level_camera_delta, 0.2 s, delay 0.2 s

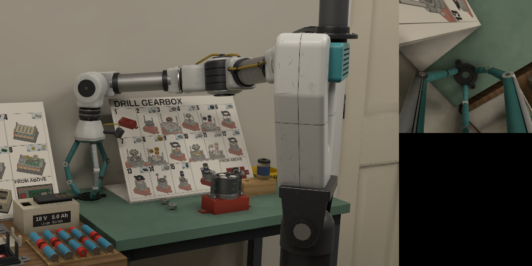R -286 483 1716, 0 100 0, -57 0 -82, 49, tips 0 -29 199, 29 17 199, -27 15 199. Base. Camera 500, 1 18 98, 100 -4 0

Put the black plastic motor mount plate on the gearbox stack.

R508462457500500500485t500515496i480488494m520488494 B500500500
